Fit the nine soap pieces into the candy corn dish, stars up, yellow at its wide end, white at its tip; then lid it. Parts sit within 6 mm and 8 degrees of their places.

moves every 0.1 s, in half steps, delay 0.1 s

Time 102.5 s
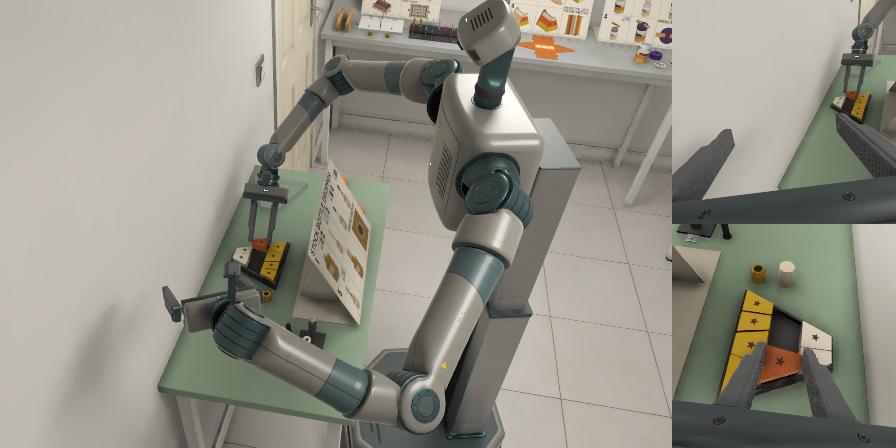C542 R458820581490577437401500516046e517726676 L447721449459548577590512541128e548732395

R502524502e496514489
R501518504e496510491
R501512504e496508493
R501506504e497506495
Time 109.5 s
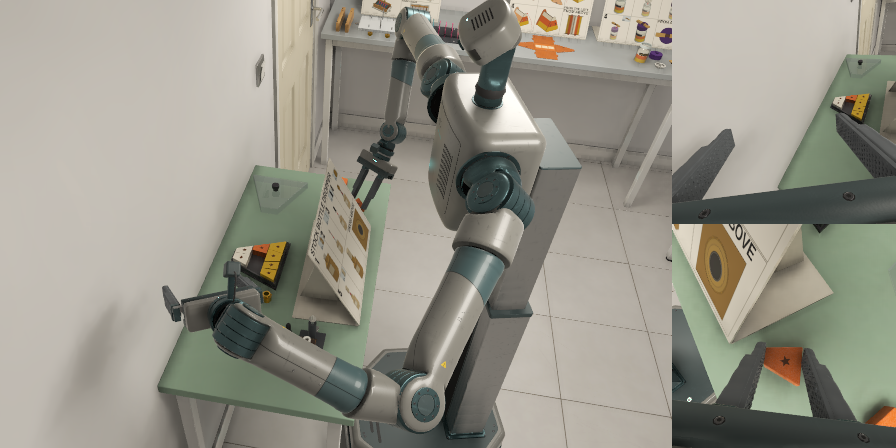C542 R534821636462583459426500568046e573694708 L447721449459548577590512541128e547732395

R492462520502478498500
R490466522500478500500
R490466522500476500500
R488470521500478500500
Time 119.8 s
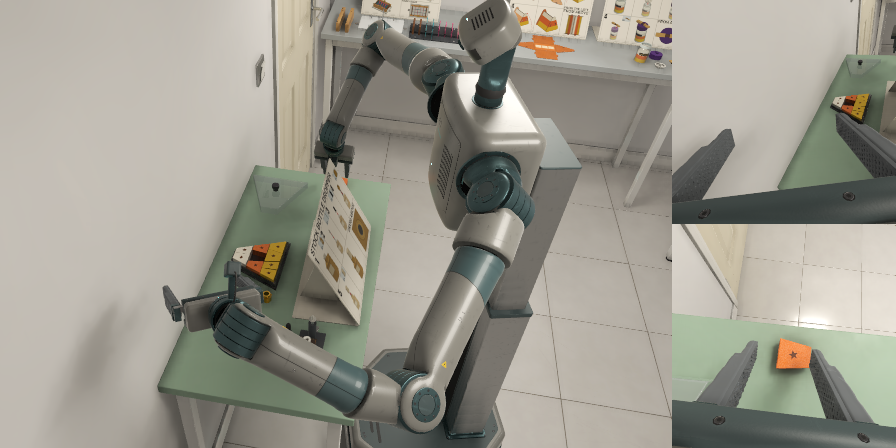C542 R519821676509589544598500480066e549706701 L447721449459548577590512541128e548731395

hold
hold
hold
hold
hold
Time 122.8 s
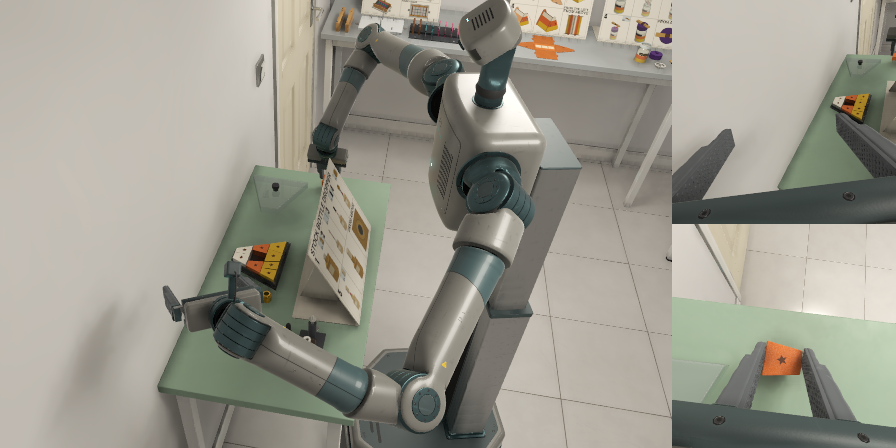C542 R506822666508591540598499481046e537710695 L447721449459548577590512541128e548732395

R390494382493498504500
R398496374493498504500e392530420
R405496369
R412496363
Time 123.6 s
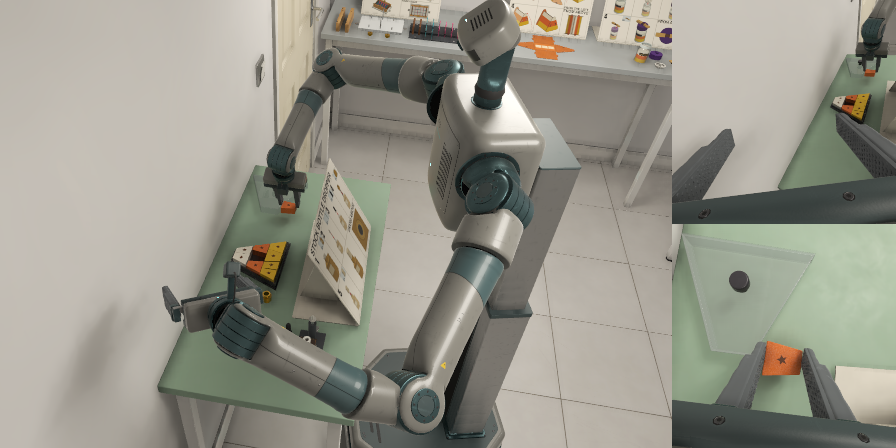C542 R475821625507593536599500483046e504721666 L446721449459548577590511541128e548732395

R440494351506498501500e413524355
R444492350506498499500
R449492351508498498500
R454492358508498500500
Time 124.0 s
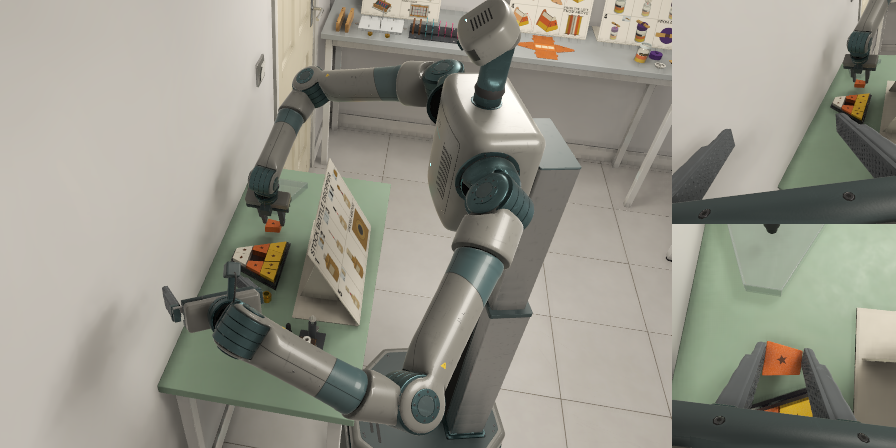C542 R466821604506592539599500484046e494724649 L446721449459548577590512541128e548732395

R461492371508498500500
R470492396508500500500
R477492421506500501500
R486494452
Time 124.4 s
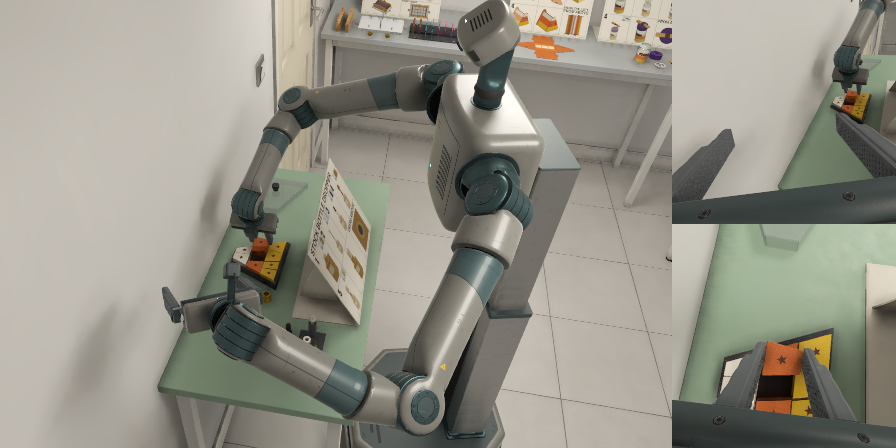C542 R459820582507590543599500484046e486727626 L446721448459548577590511541128e548732395

hold
hold
hold
R502498502
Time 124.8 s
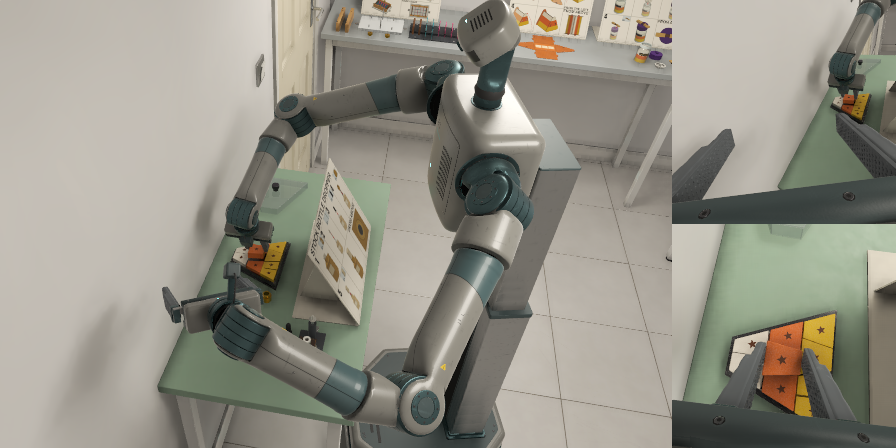C542 R457819576507589545599500484046e485727618 L447721449459548577590511541128e548732395

hold
R502502502
R502508502
R503514504
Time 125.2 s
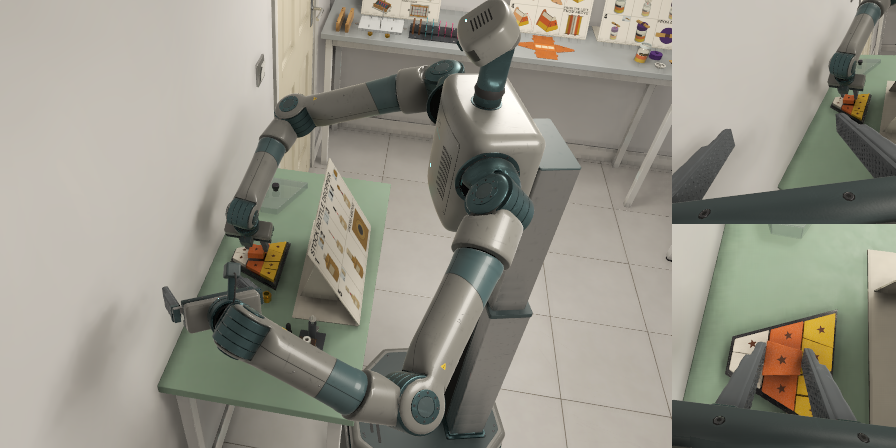C542 R457819576507589545599500484046e485728618 L447721449459548577590511541128e548732395

R503520504
R503524504e501508484
R502524502e500510482
R502520502500498500500
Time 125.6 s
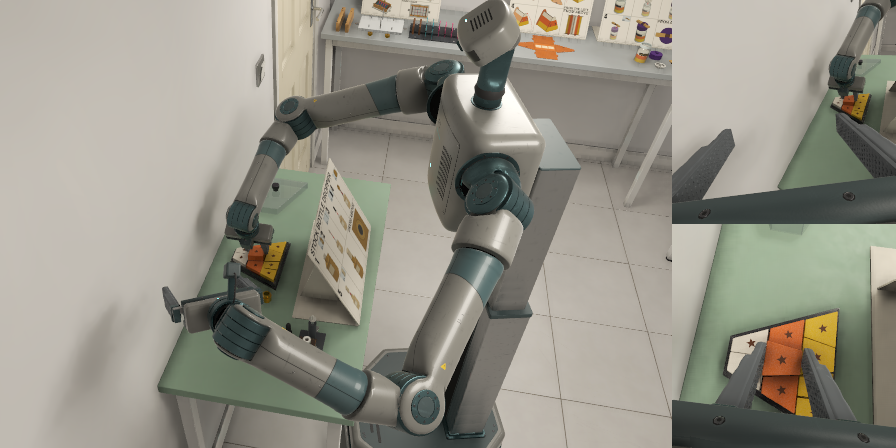C542 R457822576507589545599500484046e485729617 L447721449459548577590511541128e548732395

R502516502
R502510502
R502504502500500500500
hold
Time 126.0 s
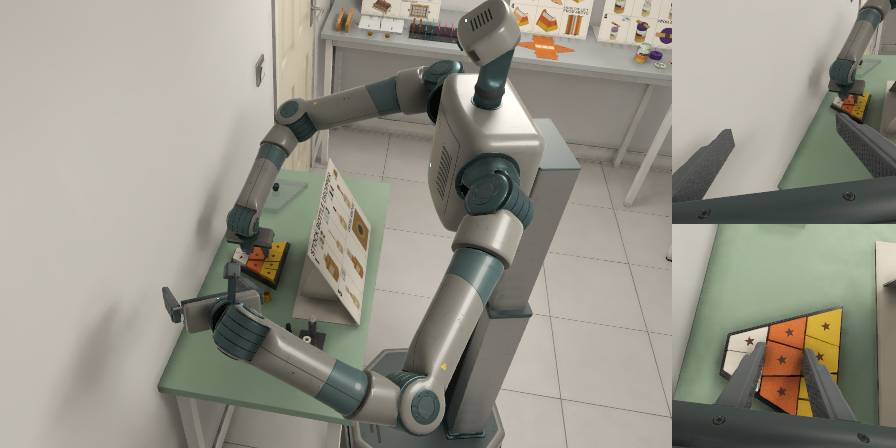C542 R457825576507589545599500485046e486730616 L446721449459548577590511541128e548732395

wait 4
R501498504
hold
hold
R503498504500500500510
R502498502500500500508
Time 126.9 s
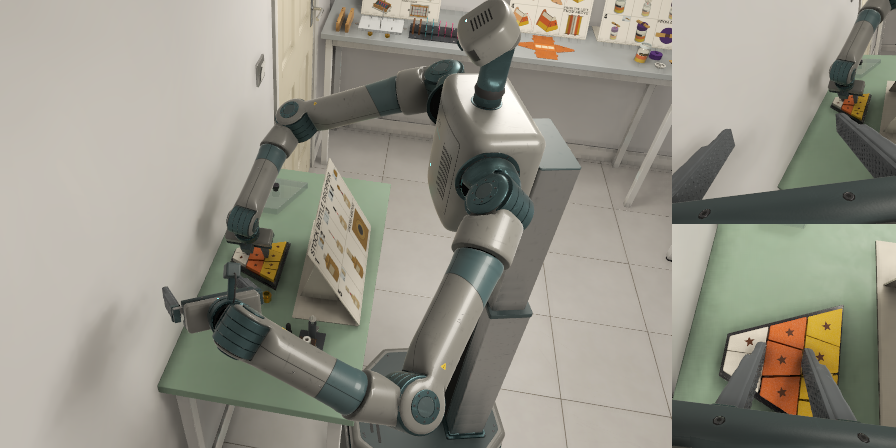C542 R457826576507589545599500485056e486730616 L447721449459548577590511541128e548732395

hold
hold
R502494502500500500504
R503484504
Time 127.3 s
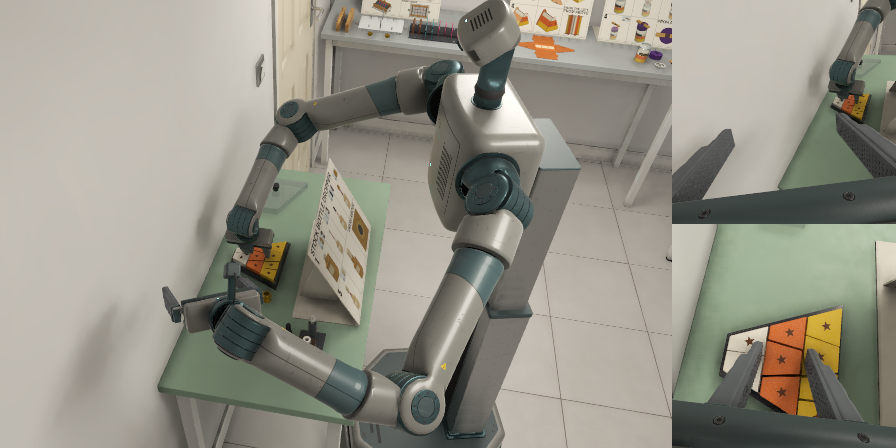C542 R457826576507589545599500485056e486730616 L447721449459548577590511541128e548732395

R502474512500496500494
R504468528500488500500
R506470556500474500500
R508476588500456500500
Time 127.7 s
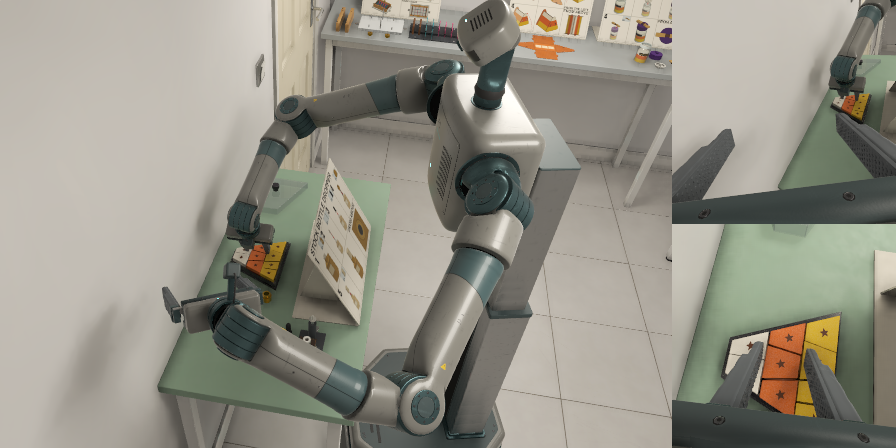C542 R457822578505589545599500488052e485728618 L446721448459548577590511541128e548732395

R510482616500442500500
R510486635500432500500e530454635
R511488643500426498500e540446643
R511492643500422498500
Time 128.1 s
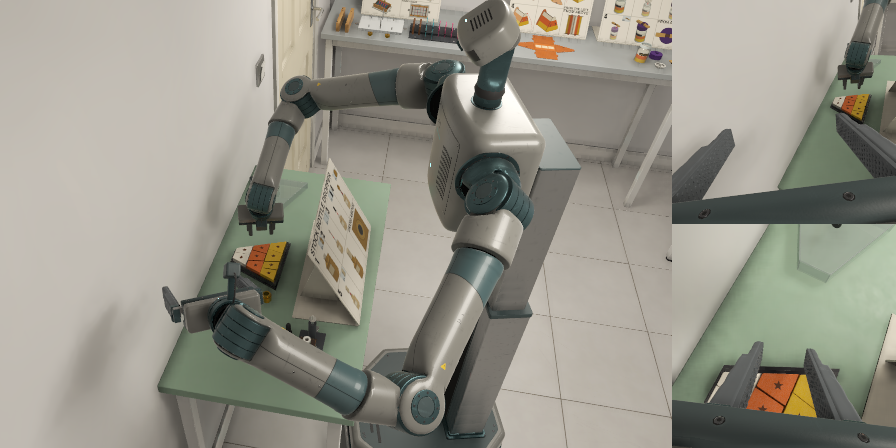C542 R458819599488589544597500526052e489720642 L447721449459548577590512541128e548732395

R513492640500422498500
R514492636500422500500
R513492632500422500500
R515492630500422500500
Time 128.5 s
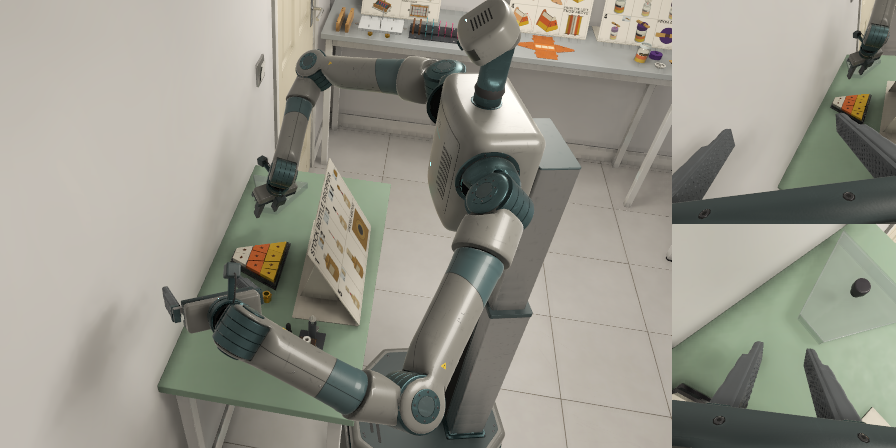C542 R459818621471589535577500564052e501712666 L447721449459548577590511541128e548732395

R514492626500422500500e610442628
R515492621500422500500e625454621
R513490614500426500500e633462611
R514490607500430500500
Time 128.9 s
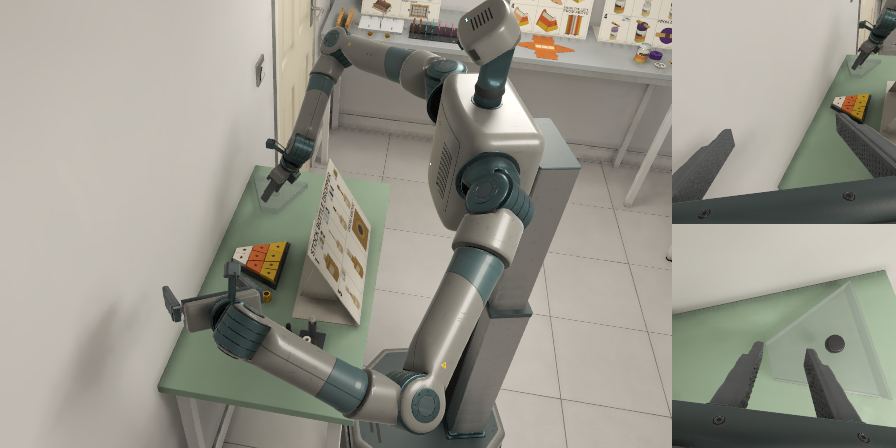C542 R461817639460589521547500588052e515705682 L447721449459548577590512541128e548732395

R511488592500440502500e613476572
R509488574500450502500e591480553
R506492550500466502500e560486532
R504494528500480500500e532494516
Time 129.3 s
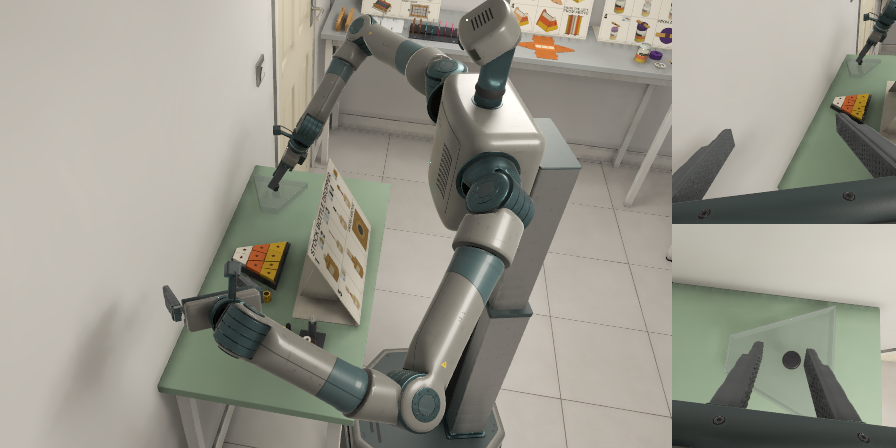C542 R463816653455589507516500599052e535701696 L447721449459548577590512541128e548732395

Re509498504
hold
hold
hold
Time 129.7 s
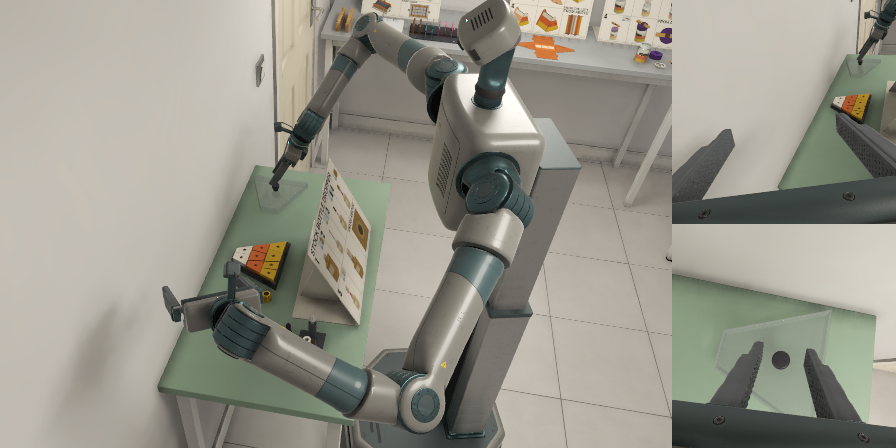C542 R463816655455589505510500599052e539700698 L446721449459548577590511541128e548732395

hold
hold
hold
R502498498
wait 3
R504520497
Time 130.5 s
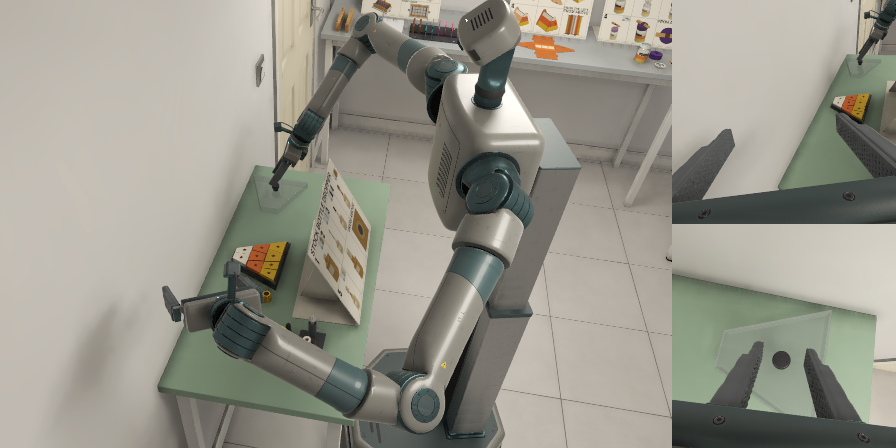C542 R463815655455589505510500599052e539700698 L446721449459548577590512541128e548732395

R504538497
R504548497
R504542499
R504530499
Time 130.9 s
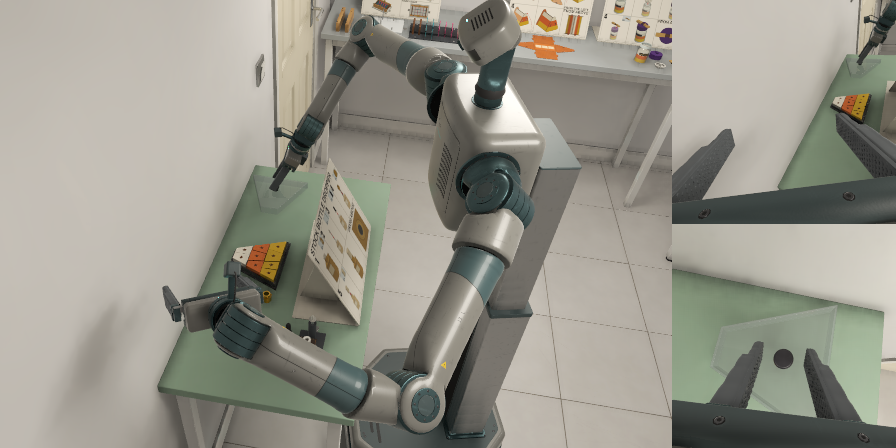C542 R463822655455589505510500599052e536703696 L446721449459548577590512541128e548732395

R504518499
R502508500
R502502502500500500465
hold
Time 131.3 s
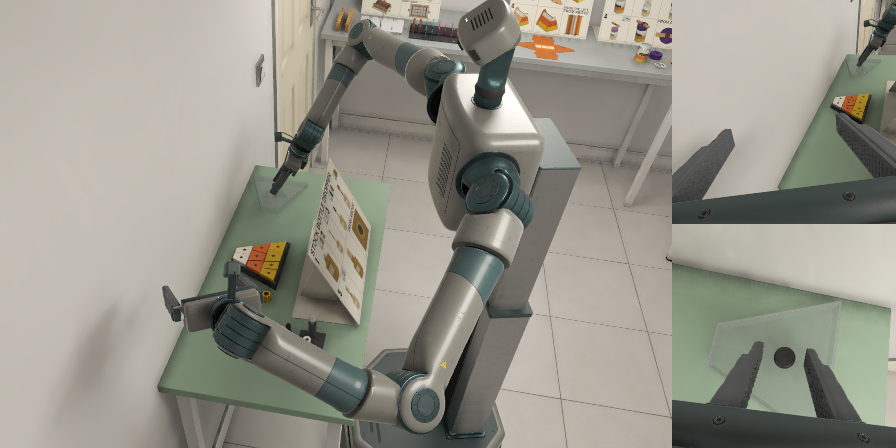C542 R463824655455589505510500599052e536704696 L447721449459548577590512541128e548732395

hold
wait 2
R502492500
R502482498500502502490
R502468489500506500500
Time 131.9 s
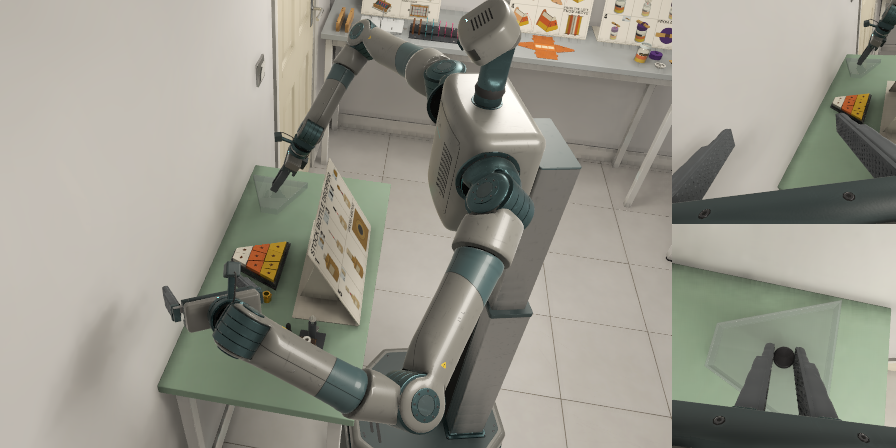C542 R463824655455589505510500599025e536704696 L446721449459548577590512541128e548732395

R501460475500514500500
R502460449500530498500
R500468422499546496500
R500478400499562494500
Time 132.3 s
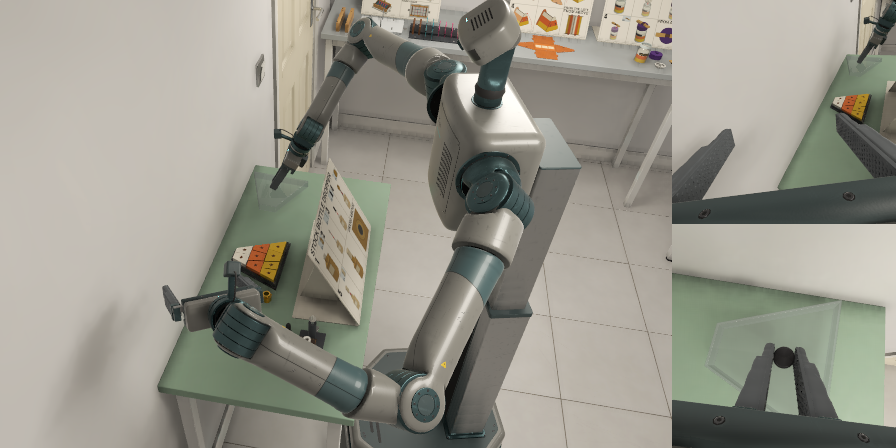C542 R463819650456589509520500598025e532704694 L447720449459548577590512541128e548732395

R498486384499570494500e382538414
R498490374499574496500e374544397
R499494369499576496500e373548379
R501496367500576498500e381550371
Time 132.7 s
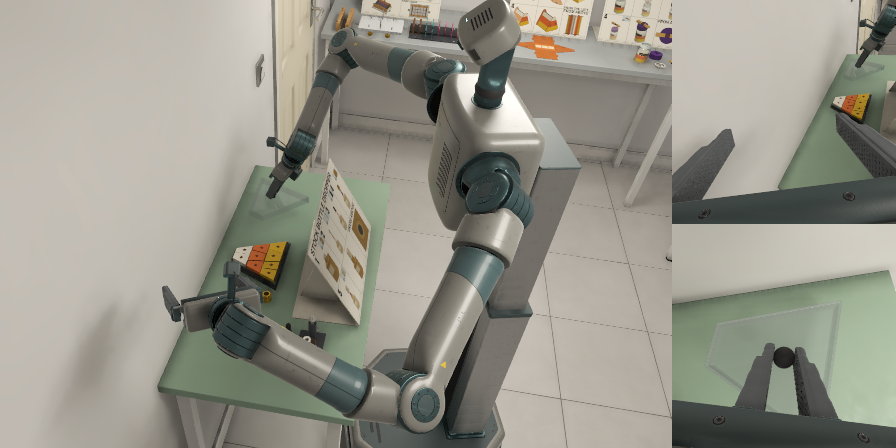C542 R462817632466591523556500583025e513711679 L446721449459548577590511541128e548732395

R500494363500576500500
R500494361500576502500
R499494357500576502500
R498494355502576502500
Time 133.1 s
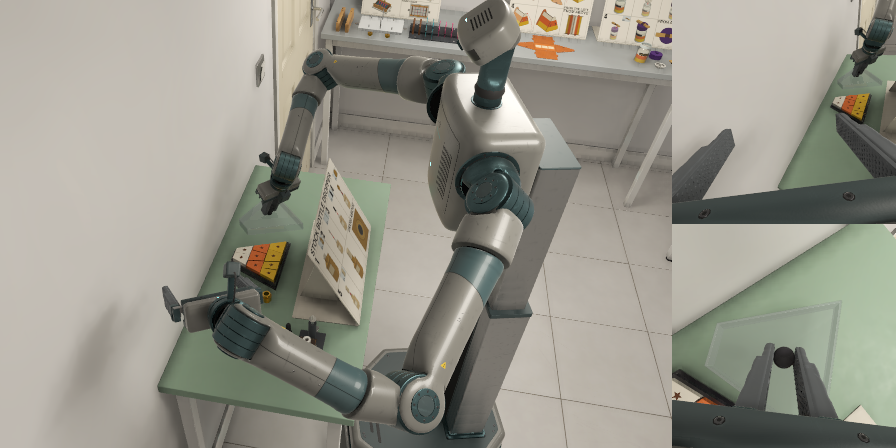C542 R462817610479591536585499552025e497719657 L446721449459548577590512541128e548731395

R498494355502576502500
R498492362505570503500e447542342
R498492374505564503500e459532353
R499492396505552503500
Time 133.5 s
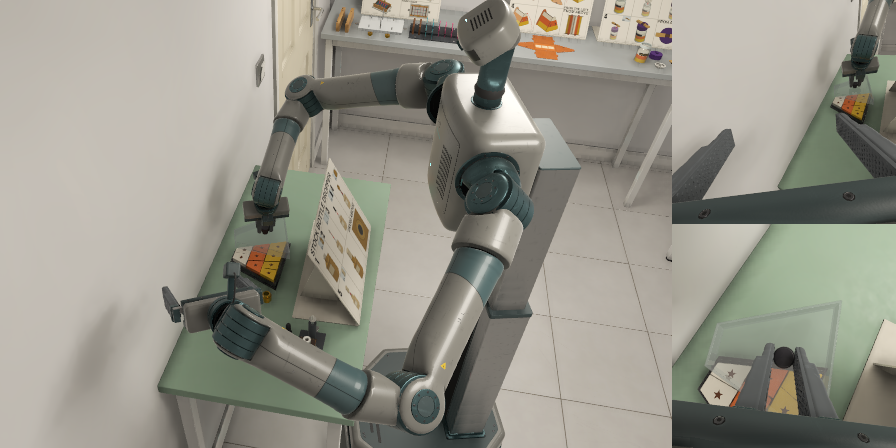C542 R461816587495590543599499513025e488727632 L446721449459548577590511541128e548732395

R500492420502540502500
R500494453
hold
R501498494500504500500
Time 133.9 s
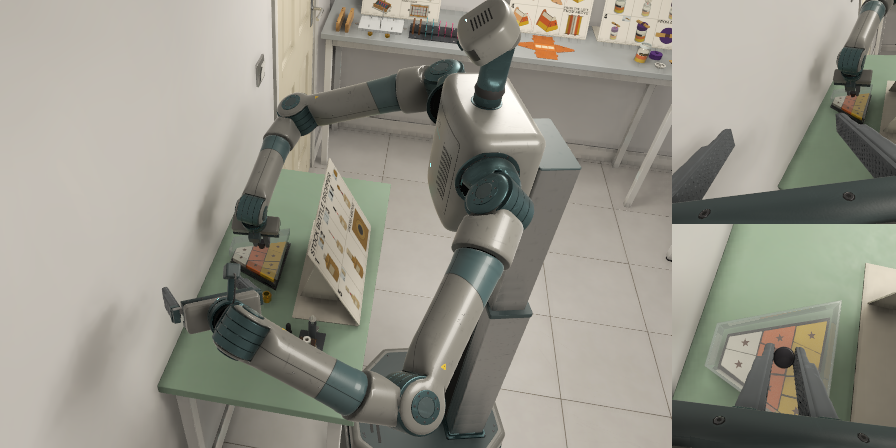C542 R461815575503589545600500493025e486729621 L446721448459548577590511541128e548731395

hold
hold
hold
R502504502
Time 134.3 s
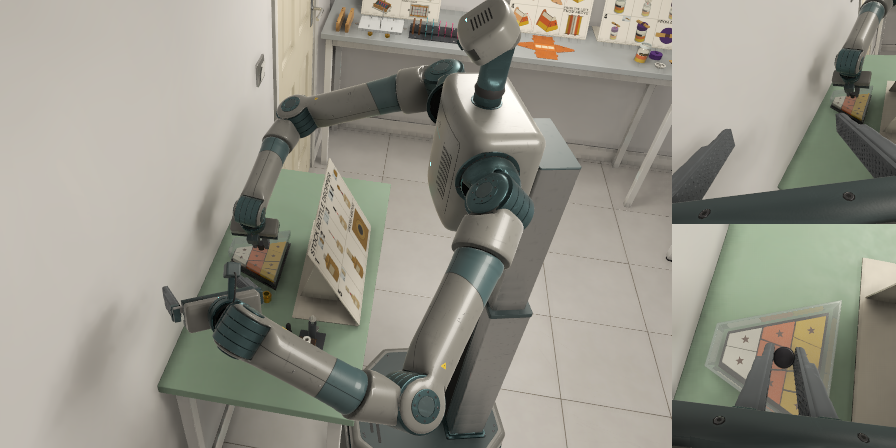C542 R460815574504589545600500491025e486729620 L447721449459548577590512541128e548731395

R501510504
R501518504
R501522504
R502522502
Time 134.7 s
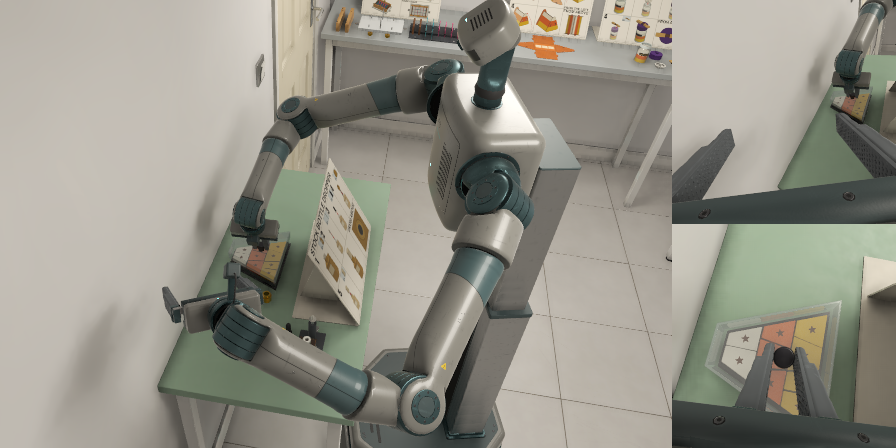C542 R460817574504589545600500491025e486730620 L447721449459548577590511541128e548731395

R502522502
R502520502
R502520502
R502516502
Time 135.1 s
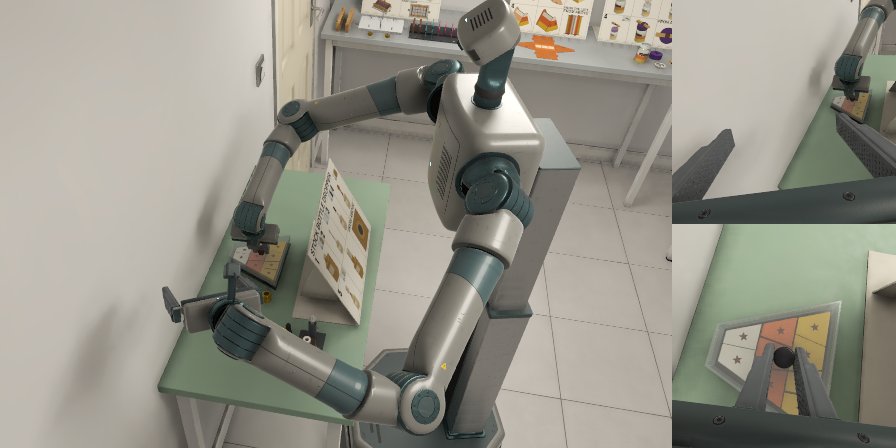C542 R460821574504589545600500491025e487733619 L446721449459548577590511541128e548731395

R503512504
hold
hold
hold
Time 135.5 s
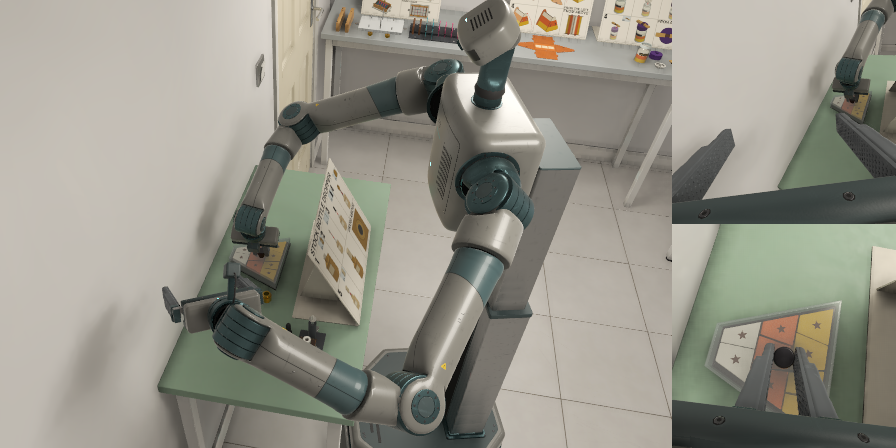C542 R460823574504589545600500491025e487733618 L447721449459548577590512541128e548731395

R503500504500500500519
hold
R500500502
hold
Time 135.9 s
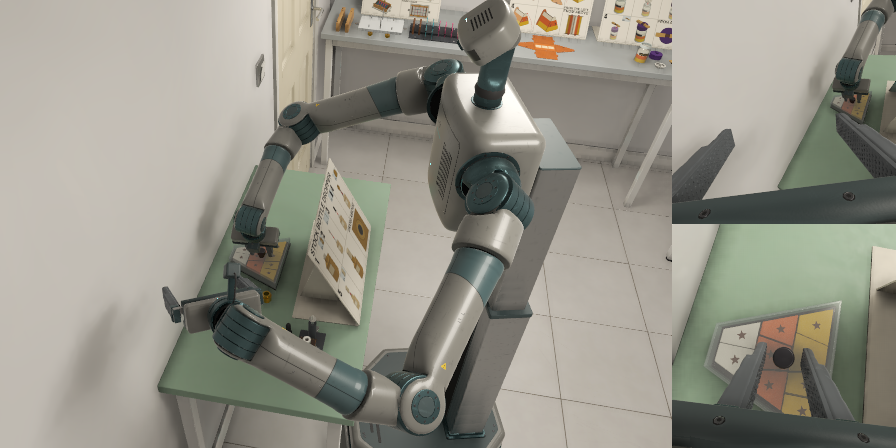C542 R460823574504589545600500491044e488733618 L446721449459548577590511541128e548731395

R502494502500500500516
R502486502
R502472502500500500506
R502456498
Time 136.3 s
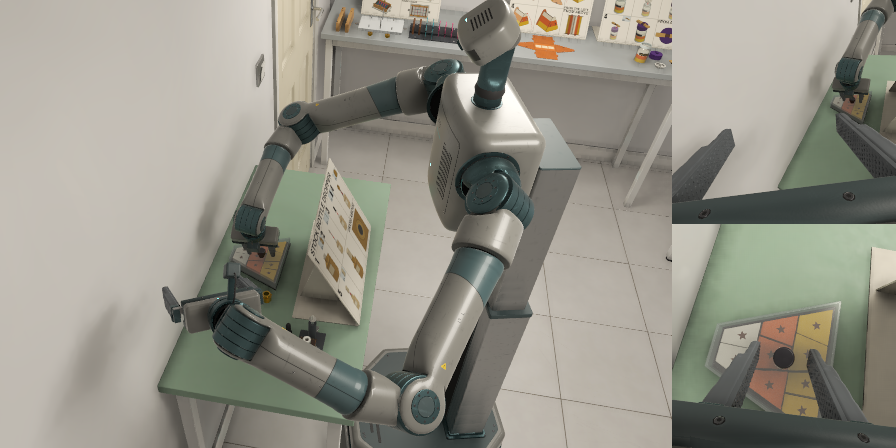C542 R460822574504589545600500491066e487733618 L447721449459548577590511541128e548731395

R501438484
R499420464e476456472
R495408446e466432454
R496404433e458406437
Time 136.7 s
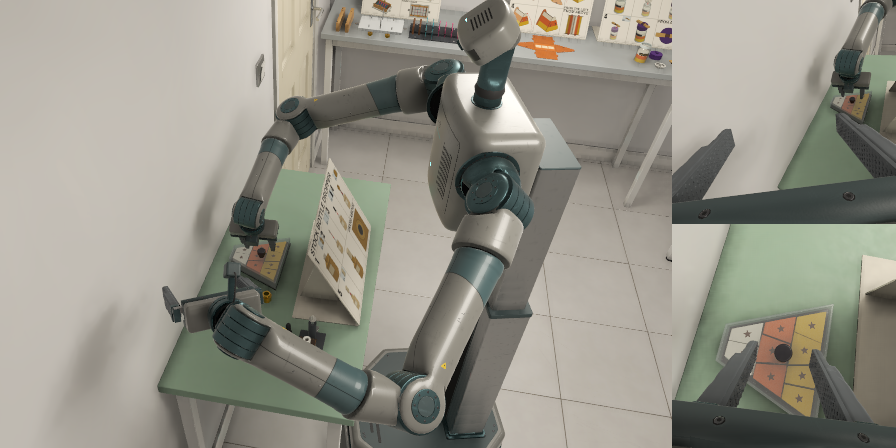C542 R460811569504589545600500491066e484726616 L447721449459548577590512541128e548732395

R497410437e465414438
R498424449e473426448
R499446467e484450462
R501468484
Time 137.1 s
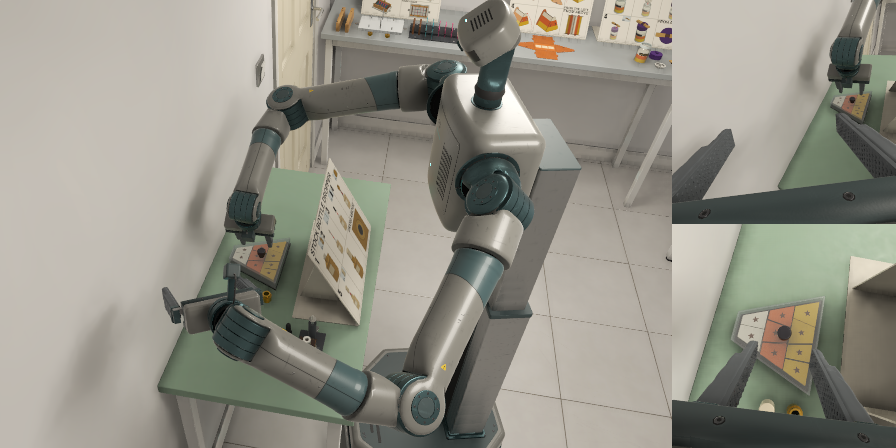C542 R459799561504589545600500491066e480716610 L447721448459548577590511541128e548732395

hold
hold
hold
hold
hold
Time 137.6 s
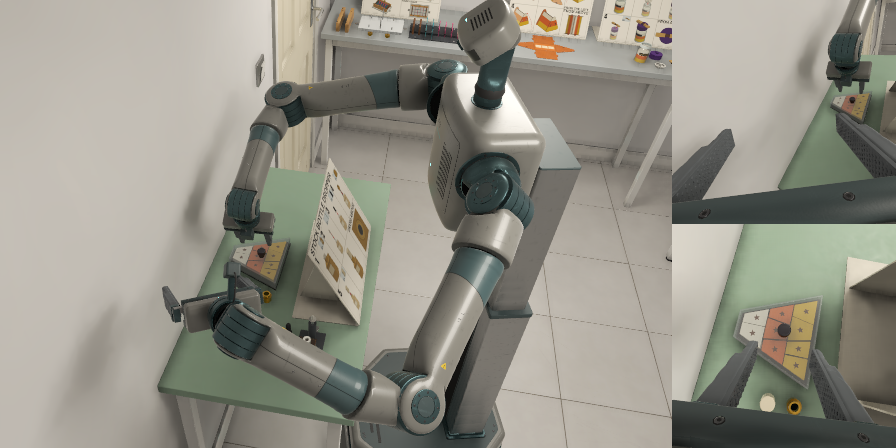C542 R459796559504589545600500491066e479712607 L446721449459548577590511541128e548731395

hold
R501498504
R501498506
hold
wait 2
